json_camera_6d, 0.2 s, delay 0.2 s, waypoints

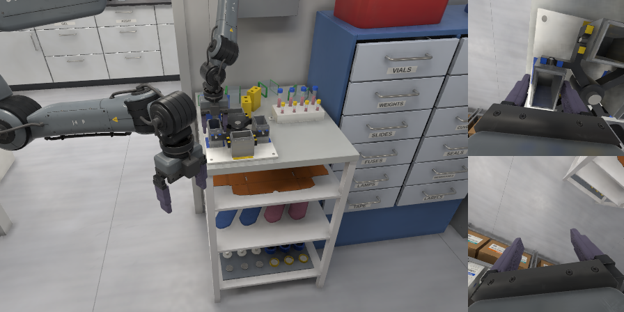R -114 87 736, 1 81 59, 67 -44 60, 94. L -70 -101 1169, -1 80 59, 99 -8 12, 62. Base. Camera 679, -1 -81 -59
{"right": {"position": [-0.114, 0.087, 0.736], "rotation": [-0.742, -0.390, 0.545, 0.670, -0.442, 0.596], "gripper": 0.094}, "left": {"position": [-0.070, -0.101, 1.169], "rotation": [-0.147, -0.588, 0.796, 0.989, -0.083, 0.121], "gripper": 0.062}, "base": [0.000, 0.000, 0.000]}

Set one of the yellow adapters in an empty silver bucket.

{"right": {"position": [-0.114, 0.087, 0.736], "rotation": [-0.743, -0.390, 0.545, 0.670, -0.442, 0.596], "gripper": 0.094}, "left": {"position": [-0.070, -0.109, 1.163], "rotation": [-0.146, -0.583, 0.800, 0.989, -0.087, 0.117], "gripper": 0.062}, "base": [0.000, 0.000, -0.001]}
